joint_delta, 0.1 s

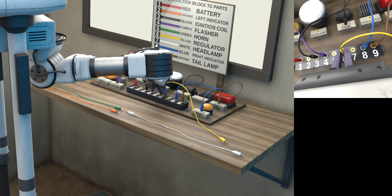R joints 43 99 -101 116 56 -56 67, 798 152 58, 59 22 -77, 35 -94 0, 10. Torso joints 627. Base. Camera -218 -1372 727, 49 80 -36, 86 -51 5

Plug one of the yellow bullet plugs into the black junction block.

R500502502500504499499513 B500500500
